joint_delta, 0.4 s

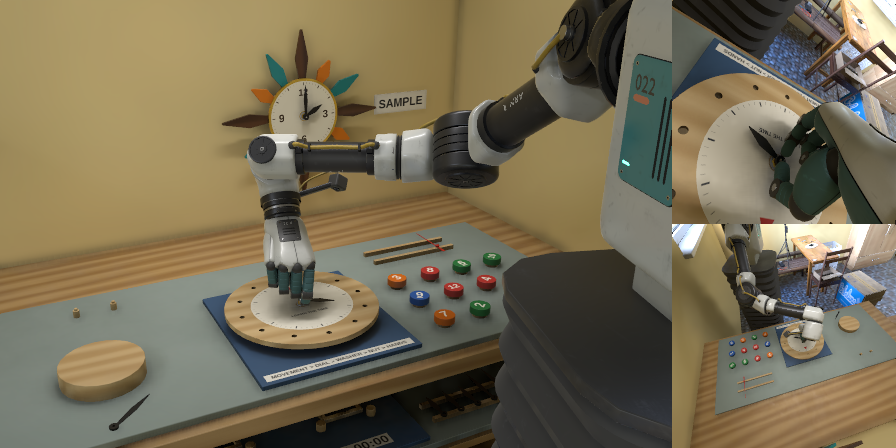R joints 10 54 70 87 -102 -110, 317 -509 47, 0 0 -100, -11 99 0, 1, tips 18 34 106, 19 56 108, 7 45 63, -10 42 56, -22 41 51. Torso joints 451. Base. Camera 406 520 590, -13 -92 -37, -99 14 0

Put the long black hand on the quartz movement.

R501501499500498500508t500495500i499508500m500499507r500498506l500499505 B500500500
